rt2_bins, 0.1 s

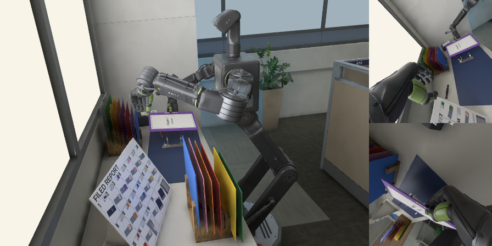R 360 -397 124, -4 100 1, 12 1 -99, 0, tips 15 40 124, 22 52 125, 5 53 125, -13 52 122, -27 49 109. L 441 272 392, 9 -23 -97, -34 91 -25, 29, tips 15 -25 124, 21 -69 125, 4 -69 125, -12 -70 122, -27 -72 109. Base. Camera 314 1376 775, -2 -92 -38, -100 5 -7

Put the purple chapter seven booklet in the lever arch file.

0 126 130 123 132 131 125 255 128 128 128 128 128 128 128 128 128 128 128 128 128 128 128 128 128 128 128 128 128 178 128 128 128 128 128 128 128 128 128 128 128 128 128 128 128 128 128 128
